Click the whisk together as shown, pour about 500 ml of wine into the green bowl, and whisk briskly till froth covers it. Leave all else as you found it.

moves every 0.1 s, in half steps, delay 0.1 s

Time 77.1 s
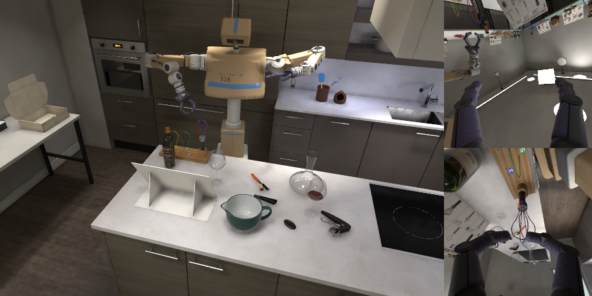C532 R453714699541586470561499580024t500479630i500520631e390647759 L583653697414507450548480414126t500575646i500426647e668641784

R418550535502476502500
R420554535502478502500
R422554535500478502500
R420554535500478502500
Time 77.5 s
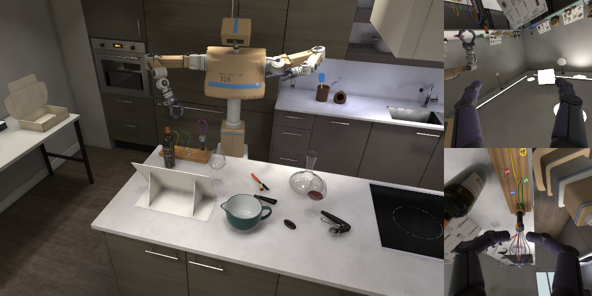C532 R435725706545586478546499589024t500479630i500520631e386654772 L583653697414507450548480414126t500575646i500426647e668641784

R423552534500480502500
R427554532500480502500
R438554529500482502500
R460548522499488504500
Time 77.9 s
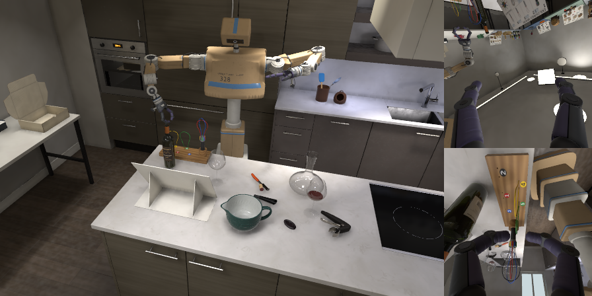C532 R419737713548586485531499595024t500479630i500520631e385657776 L583653697414507450548480414126t500575646i500426647e668641784

R478540514499494504500
R493524505
R500512502
R502504502
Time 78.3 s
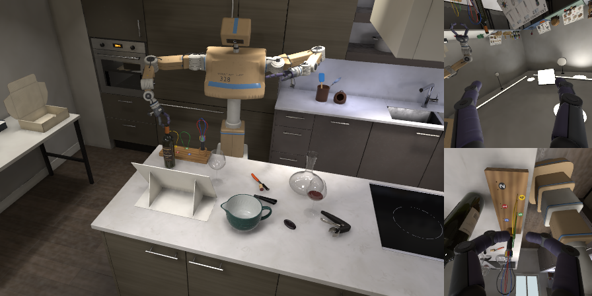C532 R414745715548587487527500596024t500479630i500520631e385659774 L583653697414507450548480414126t500575646i500426647e668641784

R502500502
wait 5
R502498500
hold
hold
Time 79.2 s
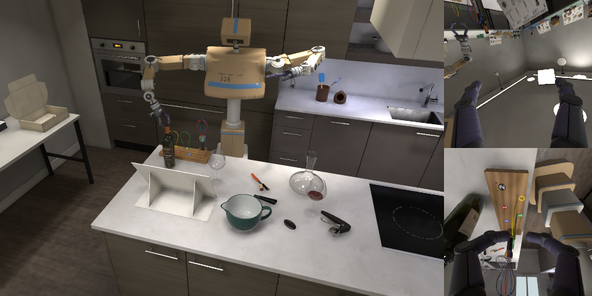C532 R415746715547587487528500596024t500479630i500520631e385659774 L583653697414507450548480414126t500575646i500426647e668641784

R502496502
hold
R502498502
R504504499
R509510496500500498500e503496486
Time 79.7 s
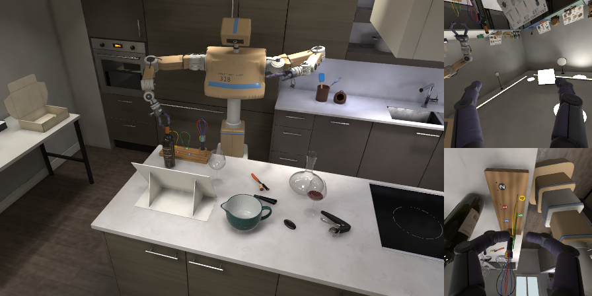C532 R415746715547587486528500596024t500479630i500520631e385659774 L583653697414507450548480414126t500575646i500426647e668641784

R514518493e503496478
R517524489498498500500
R517524496498498500500
R516520500
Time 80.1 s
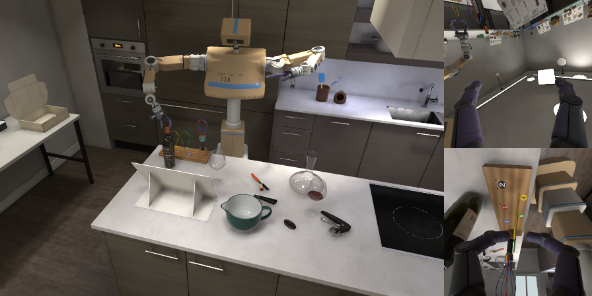C532 R418751713548587487526500596024t500479630i500520631e386659770 L583653697414507450548480414126t500575646i500426647e668641784

R510512502
R505506503
R503502503
hold
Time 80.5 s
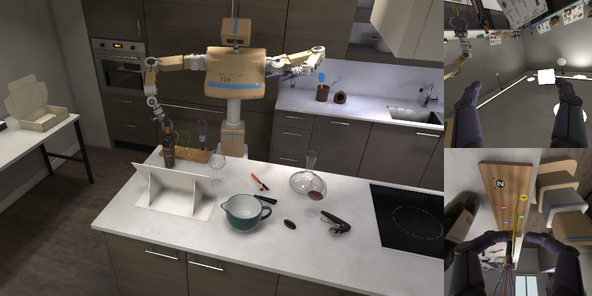C532 R420754713549586487527500596024t500479630i500520631e386660768 L583653697414507450548480414126t500575646i500426647e668641784

hold
Rt500506500i500495500
hold
Ri500495500
Rt500503500i500495500
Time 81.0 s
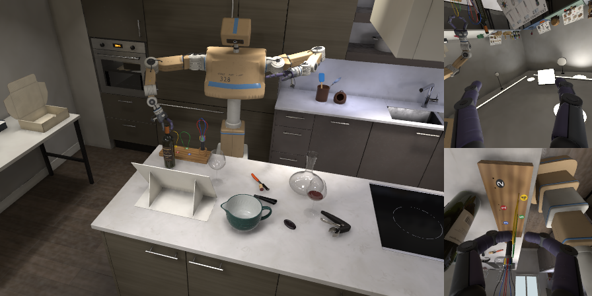C532 R420754713549586487527500596016t500484630i500517631e386660768 L583653697414507450548480414126t500575646i500426647e668641784

Rt500502500i500495500
Rt500502500i500495500
Rt500503500i500495500
Rt500504500i500495500
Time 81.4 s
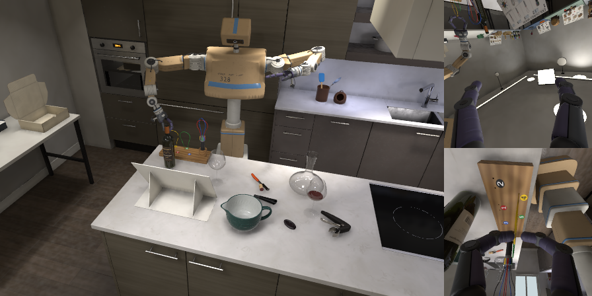C532 R420754713549586487527500596008t500487630i500511631e386660768 L583653697414507450548480414126t500575646i500426647e668641784

Rt500504500i500495500
Rt500504500i500495500
R502496502t500504500
R502488502t500500499i500499499
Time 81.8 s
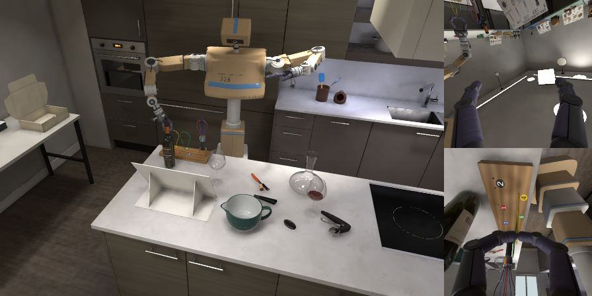C532 R420754713549586487527500596000t500491630i500506631e386660768 L583653697414507450548480414126t500575646i500426647e668641784

R502476502t500501498i500495497
R502458502t500502498i500495496
R502440502500498500500t500504498i500494497
R502420500500490500500
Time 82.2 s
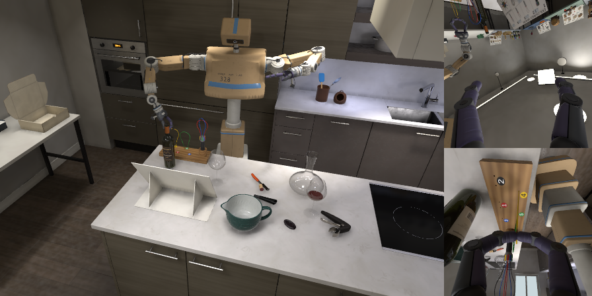C532 R420749713548586486527500596000t500491630i500505630e386659771 L583653697414507450548480414126t500575646i500426647e668641784

R504404499500484500500i500493496
R507394497502480498500t500505497i500491495
R505392495502478498500t500506496i500491494
R508388494502478500500i500490494
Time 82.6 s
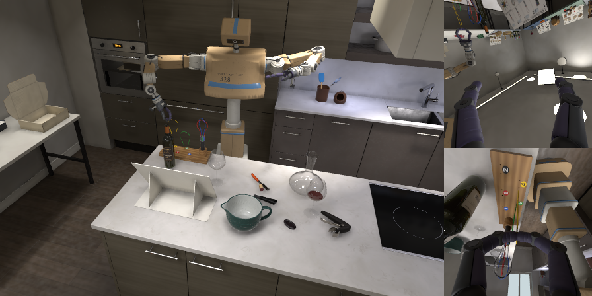C532 R420730713549586491518501598000t500492630i500505631e386655772 L583653697414507450548480414126t500575646i500426647e668641784

R516392491502478500500e515442460
R532402485502478498500e520430455
R548412478500480498500e530424451
R564422472500480500500e536426451
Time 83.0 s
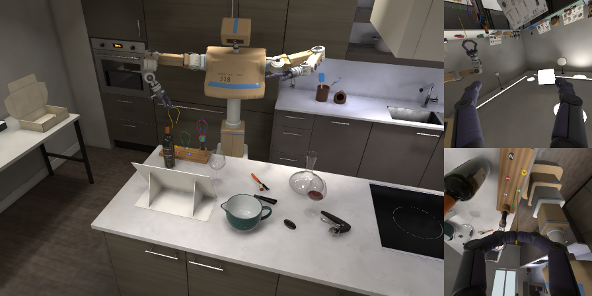C532 R424708710550587499502501600000t500492630i500505631e388644765 L583653697414507450548480414126t500575646i500426647e668641784

R573424468500482500500e543432446
R576426466500482498500e549436446
R576428466500482498500e558436446
R573428468500482498500e564440447
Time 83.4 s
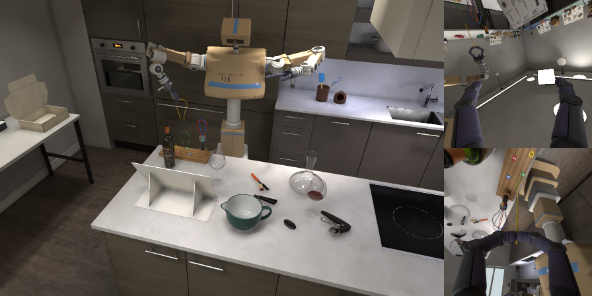C532 R438692703550587506488500599000t500492630i500505631e397629755 L583653697414507450548480414126t500575646i500426647e668641784

R575428468500482498500e572444447
R573436468500484498500e578448454
R573446468500484500500e584454458
R568466472498486500500
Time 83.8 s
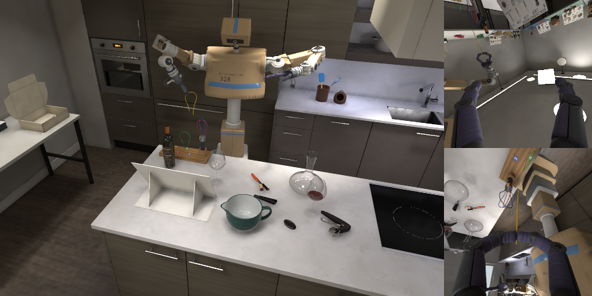C532 R454677695549586513475500597000t500492630i500505631e413616744 L583653697414507450548480414126t500575646i500426647e668641784

R561484475498488498500
R543496481500492498500
R525498489500496500500
R511498496498498498500
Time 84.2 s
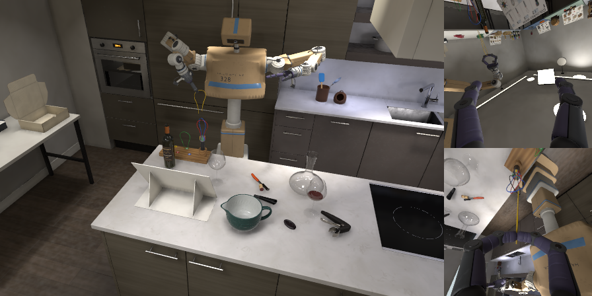C532 R468673689547587518466499594000t500492630i500504631e426612736 L583653697414507450548480414126t500575646i500426647e668641784

R504498501
hold
hold
hold
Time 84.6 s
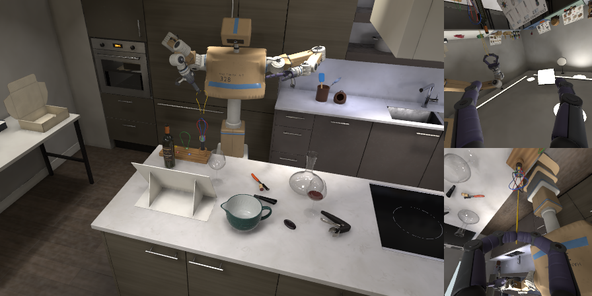C532 R470673689547586518465500594000t500492630i500504631e427612735 L583653697414507450548480414126t500575646i500426647e668641785

hold
hold
R497500503
R495500505
hold
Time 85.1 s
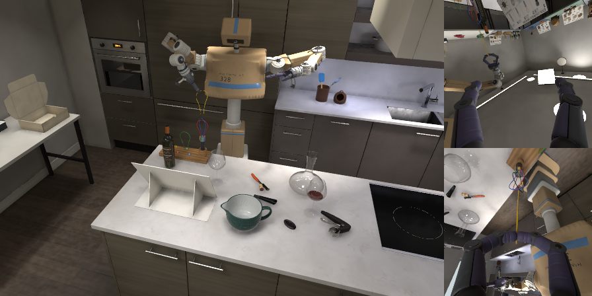C532 R470673688548586518465500594000t500492630i500504631e427612735 L583653697414507450548480414126t500575646i500426647e668641784

hold
hold
R497504503
R497514503500502500500
R498526502
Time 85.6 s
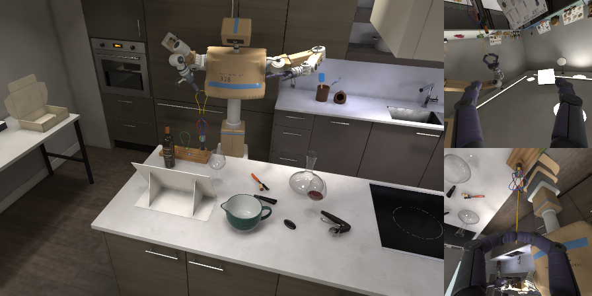C532 R469674689548586518465500594000t500492630i500504631e426613735 L583653697414507450548480414126t500575646i500426647e668641784

R496540501500502498500
R495556503
R497566503498502500500
R497572503
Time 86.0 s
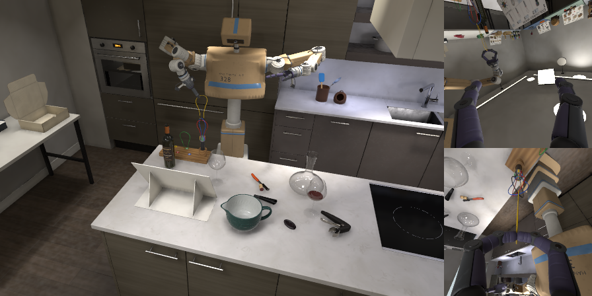C532 R469683688548586518467500594000t500492630i500504631e421619734 L583653697414507450548480414126t500575646i500426647e668641784

R497576503
R497574503
R497572503
R499564504
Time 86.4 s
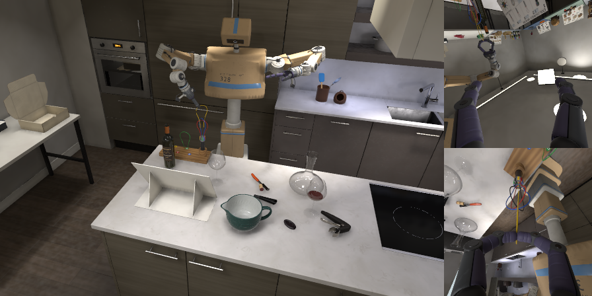C532 R469699688548586517467500594000t500492630i500504631e416628731 L583653697414507450548480414126t500575646i500426647e668641784

R499552504
R497534503
R498516502
R500506502
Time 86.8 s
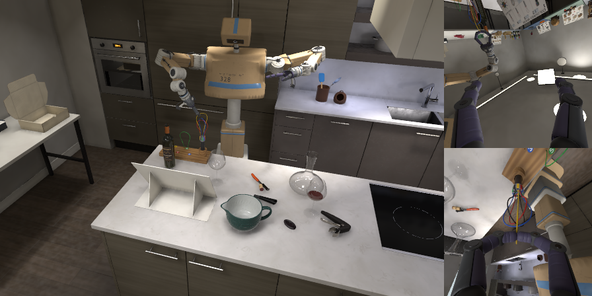C532 R469711688548586517467500594000t500492630i500504631e415635729 L583653697414507450548480414126t500575646i500426647e668641785

R499502504
R499500504
hold
hold
hold
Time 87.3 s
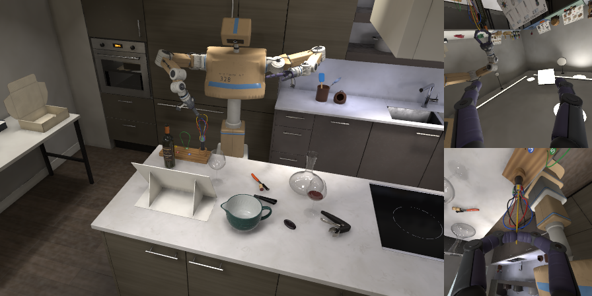C532 R469712688548586516467500594000t500492630i500504631e414636729 L583653697414507450548480414126t500575646i500426647e668641785

hold
R500502502500500498500
R500506502
R500508502
R500508502498498500500
R500508502
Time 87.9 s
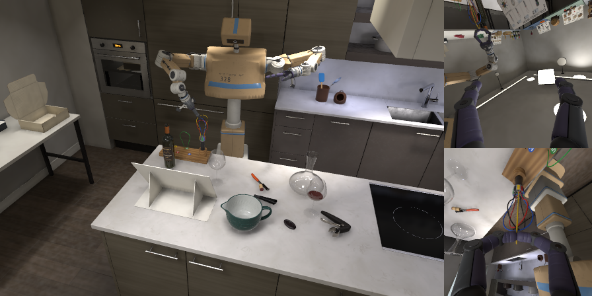C532 R469714688549586517467500594000t500492630i500504631e415637729 L583653697414507450548480414126t500575646i500426647e668641784

R499508504
R497508503
R497508503
R497508503
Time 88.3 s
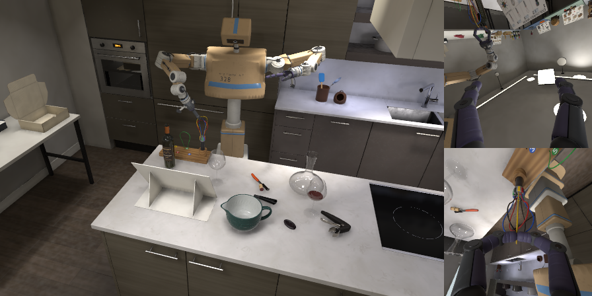C532 R469716688549586517466501594000t500492630i500504631e415638728 L583653697414507450548480414126t500575646i500426647e668641785

R499508504
R500508502
R500508502
R497512503
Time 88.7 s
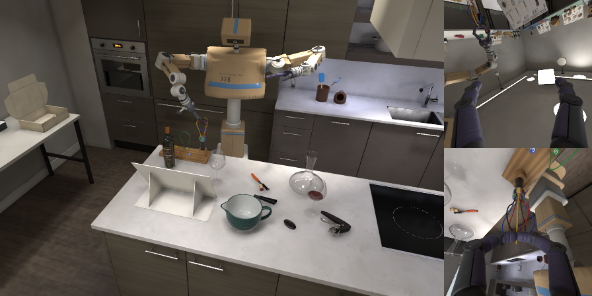C532 R469718688549586517466501594000t500492630i500505631e415639728 L583653697414507450548480414126t500575646i500426647e668641785

R497514503
R497516503t500505498i500493497
R499516504t500503500i500496499
R498498502500500500500t500503500i500495499
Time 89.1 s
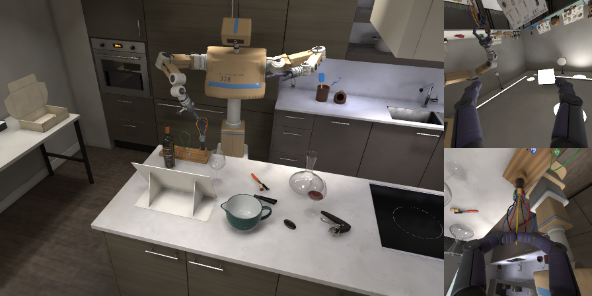C532 R469719688549585516466502594000t500492628i500505629e415640728 L583653697414507450548480414126t500575646i500426647e668641784

R497498505
hold
hold
Rt500503498i500494497
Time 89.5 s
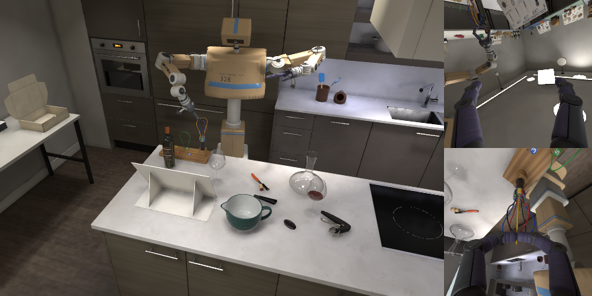C532 R469718688549586516466502594000t500492629i500505630e414639728 L583653696414507450548480414126t500575646i500426647e668641784

hold
R498498502t500505498i500492496
hold
R499498504t500506497i500491495
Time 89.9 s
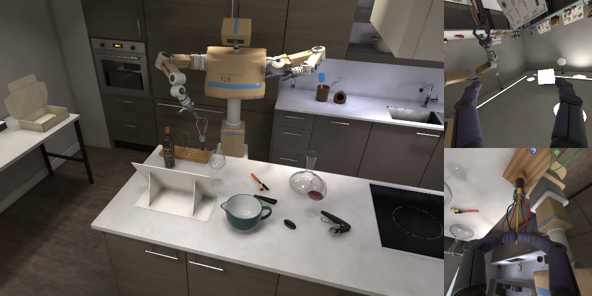C532 R469718688549586516466502594000t500492630i500505630e414639728 L583653697414507450548480414126t500575646i500426647e668641784

Rt500506496i500490494
hold
hold
Ri500491494
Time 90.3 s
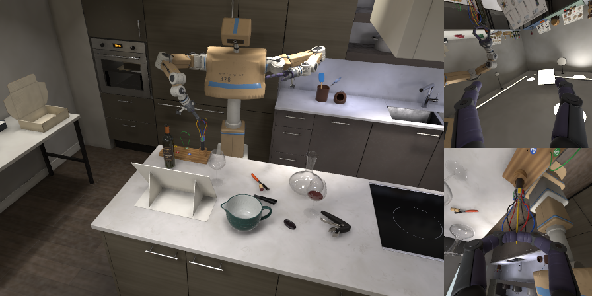C532 R469718688549586516466502594000t500492630i500505631e414639728 L583653697414507450548480414126t500575646i500426647e668641784

Rt500502499i500496498
Rt500499500i500501500
Rt500496500i500504500
Rt500494500i500506500
Rt500487500i500515500
Rt500491500
Ri500509500
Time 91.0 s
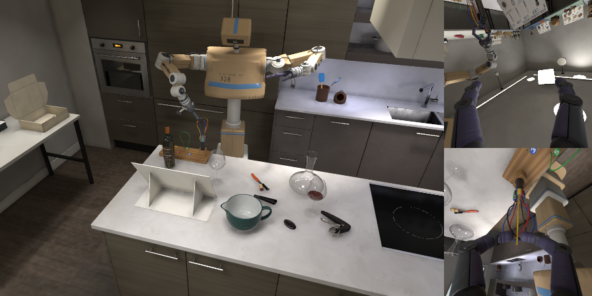C532 R469718688549586516466501594015t500482630i500514631e414639728 L583653697414507450548480414126t500575646i500426647e668641784

hold
hold
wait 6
R499496504502502500500
R499484504
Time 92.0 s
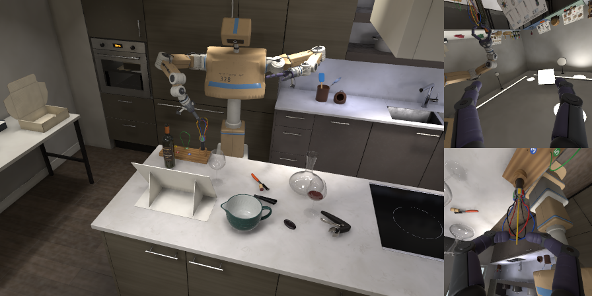C532 R469718688549586516466501594024t500479630i500520631e414639728 L583653697414507450548480414126t500575646i500426647e668641785

R497470503500504500500
R487462511500508500500
R475460521500514500500
R455476537500522500500
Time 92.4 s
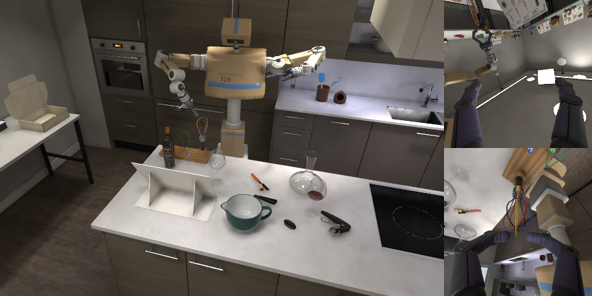C532 R468712689550586514471501596024t500479630i500520631e413637730 L583653697414507450548480414126t500575646i500426647e668641785

R437494551502530500500
R428520555502532500500
R428544553502534502500
R432564546502534502500
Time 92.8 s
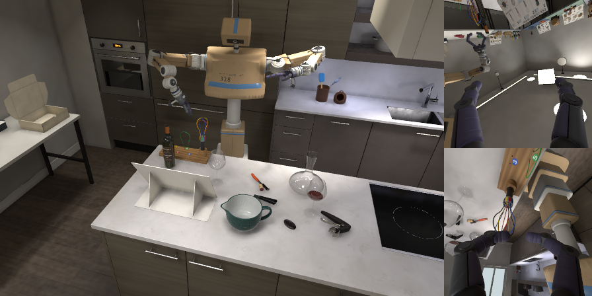C532 R454714699551586503493500600024t500479630i500520631e399640745 L583653697414507450548480414126t500575646i500426647e668641785

R438576539502532500500
R441582536502532500500
R443582532502530502500
R456576529502524502500
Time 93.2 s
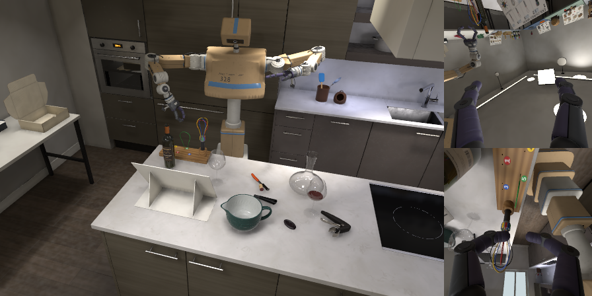C532 R441731706550586492517499598024t500479630i500520631e389650760 L583653697414507450548480414126t500575646i500426647e668641784

R471562520500516502500
R485544511
R495524503498504502500
R500510500
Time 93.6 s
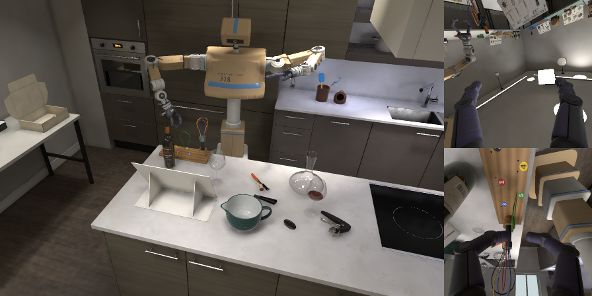C532 R435743709548587488527499596024t500479630i500520631e387656765 L583653697414507450548480414126t500575646i500426647e668641784

R502504502500500500500
hold
hold
hold
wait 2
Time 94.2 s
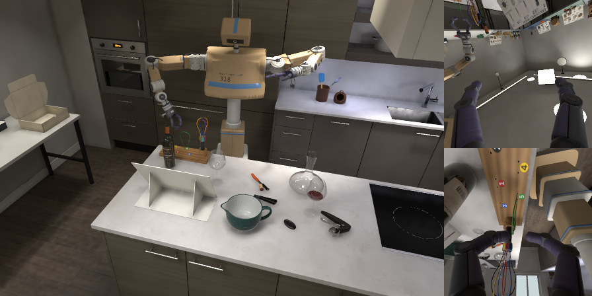C532 R435744709548587487527499596024t500479630i500520631e387657765 L583653697414507450548480414126t500575646i500426647e668641784

R502496500
R504496501
hold
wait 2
R502504500
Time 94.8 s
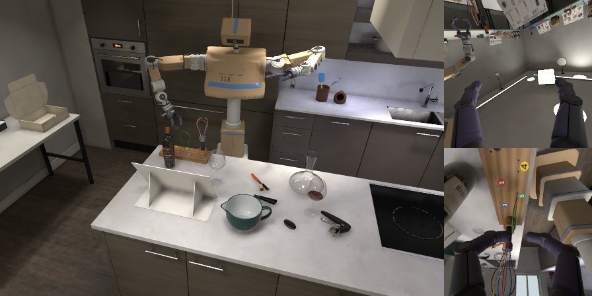C532 R436744709548587487527499596024t500479630i500520631e387657765 L583653697414507450548480414126t500575646i500426647e668641784

R505512497
R510520494498500500500
R514526491
R515526495498500502500
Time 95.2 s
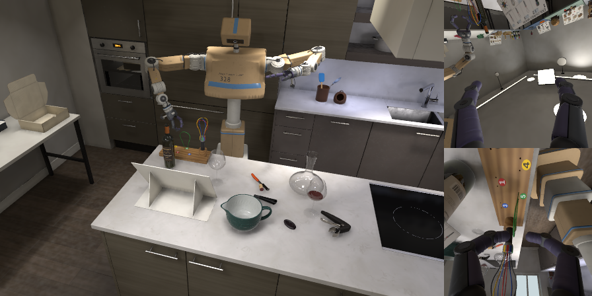C532 R437748708549586487527499596024t500479630i500520631e388658763 L583653697414507450548480414126t500575646i500426647e668641784

R514520501
R509512504
R505506505
R503502503
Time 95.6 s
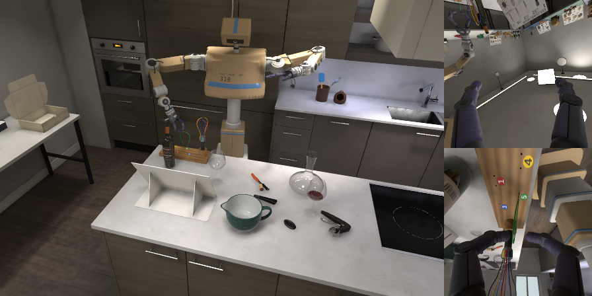C532 R440752707548587486527500596024t500479630i500520631e389659760 L583653697414507450548480414126t500575646i500426647e668641784

hold
hold
Rt500506500i500495500
hold
Rt500505500i500495500
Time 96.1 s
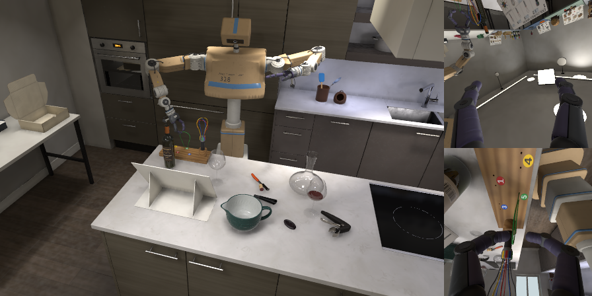C532 R440753707548587486527500596022t500481630i500519631e389660760 L583653697414507450548480414126t500575646i500426647e668641784

Rt500503500i500495500
Rt500502500i500495500
Rt500502500i500495500
Rt500503500i500495500
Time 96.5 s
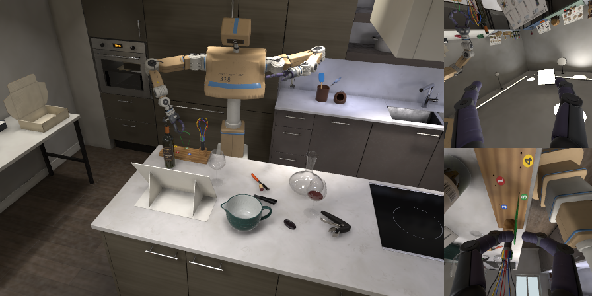C532 R440753707548587486527500596010t500486630i500513631e389660760 L583653697414507450548480414126t500575646i500426647e668641784

Rt500504500i500495500
Rt500504500i500495500
Rt500504500i500495500
R500496502t500504500i500497500
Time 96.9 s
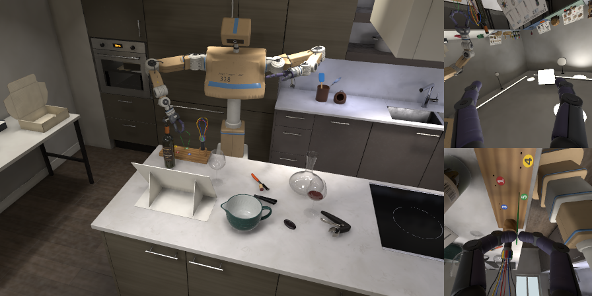C532 R440753707548587486527500596000t500490630i500507631e389660760 L583653697414507450548480414126t500575646i500426647e668641784

R500488502t500500499i500498498
R501476504t500502498i500495496
R501456504500502500500t500503497i500493496
R502438502500506500500t500504498
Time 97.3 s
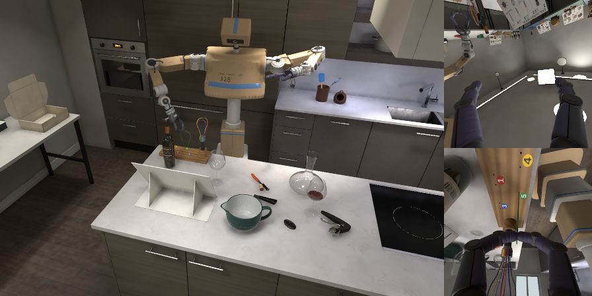C532 R440750707548587486527500596000t500492630i500505630e389659761 L583653697414507450548480414126t500575646i500426647e668641784

R505424503500516500500t500505498i500493497
R507414506500526500500t500505497i500492495
R506408508500534498500t500506497i500491495
R509402506500538498500t500506496i500490494
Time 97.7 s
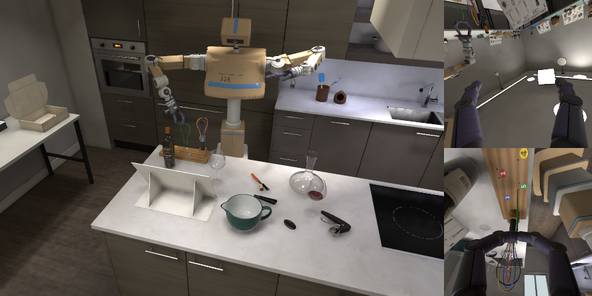C532 R441735708546587480538501592000t500492630i500505631e386656769 L583653697414507450548480414126t500575646i500426647e668641784

R509402506502536500500
R511400505502538500500
R518406500500538498500
R526410496500538498500
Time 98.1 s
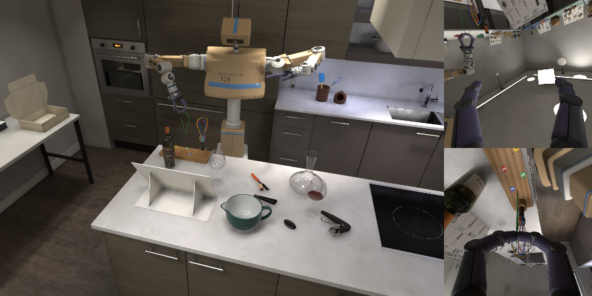C532 R442714708538587468563501578000t500492630i500505631e385653775 L583653697414507450548480414126t500575646i500426647e668641784

R535412490502538498500e514442458
R542416485502538500500e523422446
R545420482500536500500
R547418482500538498500
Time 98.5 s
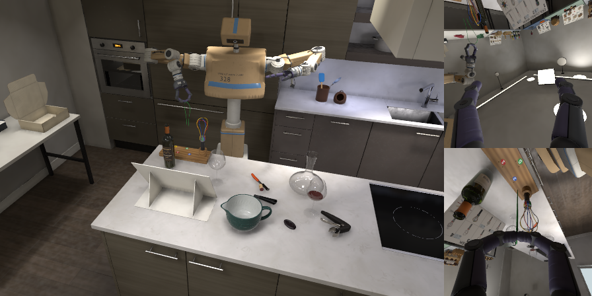C532 R449696706528587459582501557000t500492630i500505631e388641768 L583653697414507450548480414126t500575646i500426647e668641784

R547418484500538498500e558394460
R545422484500538500500e569388475
R545426482500538500500e577398479
R550438481500534498500e583412480
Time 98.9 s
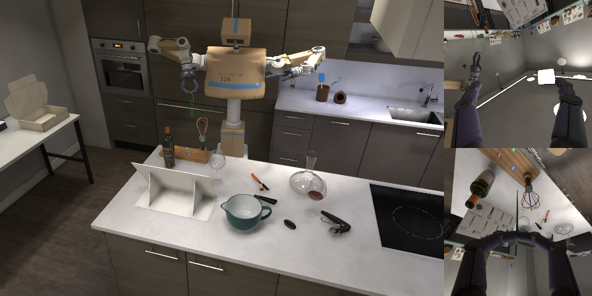C532 R458679701515587452595501531000t500492630i500505631e400620759 L583653697414507450548480414126t500575646i500426647e668641784

R555460476500530498500e584428472
R555482474500526500500
R544494479498518500500
R528498486498510498500
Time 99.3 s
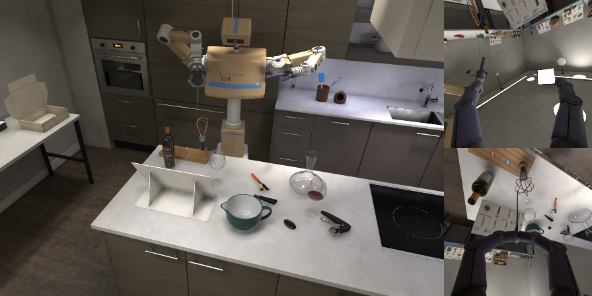C532 R469670696503587451600501508000t500492630i500505631e418604753 L583653697414507450548480414126t500575646i500426647e668641784

R509498496
R502498500
R500498502498500500500
hold
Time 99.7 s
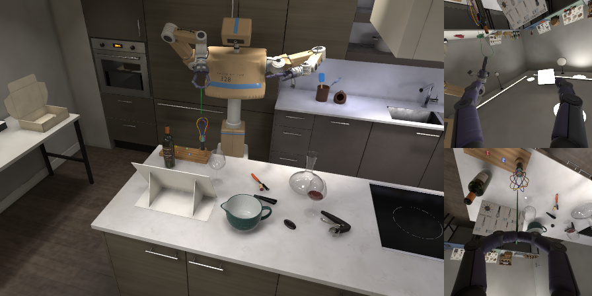C532 R473670693502587450600500504000t500492630i500505631e423602750 L583653697414507450548480414126t500575646i500426647e668641784

hold
hold
hold
hold
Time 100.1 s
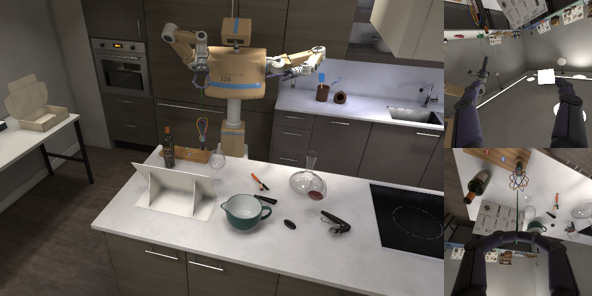C532 R474670693502586450600500504000t500492630i500505631e424602750 L583653697414507450548480414126t500575646i500426647e668641784

hold
hold
R495498505
hold
